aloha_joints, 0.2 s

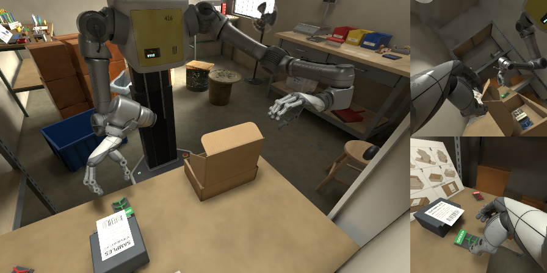R joints 8 12 -13 120 -29 -105 98, 540 -353 107, 46 4 -89, 8 -100 0, 66, tips 12 10 134, 25 92 136, 7 92 135, -11 93 131. L joints 53 42 -26 60 139 -89 -78, 676 171 253, -13 -73 -67, 12 66 -74, 55, tips 13 -15 134, 25 -87 135, 6 -86 135, -12 -88 131. Torso joints 785. Base. Camera 1011 -331 618, -65 43 -63, 53 85 3
[0.932, 0.729, -0.457, 1.054, 2.422, -1.547, -1.365, 0.53, 0.013, -0.015, 0.134, 0.025, -0.087, 0.135, 0.006, -0.086, 0.135, -0.012, -0.088, 0.131, 0.135, 0.207, -0.228, 2.102, -0.515, -1.838, 1.713, 0.64, 0.012, 0.010, 0.134, 0.025, 0.092, 0.136, 0.007, 0.092, 0.135, -0.011, 0.093, 0.131, 0.785, 0.000, 0.000, 0.000]

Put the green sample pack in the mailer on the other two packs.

[0.934, 0.727, -0.458, 1.047, 2.421, -1.550, -1.366, 0.53, 0.013, -0.015, 0.134, 0.025, -0.087, 0.135, 0.006, -0.086, 0.135, -0.012, -0.088, 0.131, 0.201, 0.197, -0.218, 1.947, -0.490, -1.875, 1.690, 0.63, 0.012, 0.010, 0.134, 0.025, 0.092, 0.136, 0.007, 0.092, 0.135, -0.011, 0.092, 0.132, 0.785, 0.000, 0.000, 0.000]
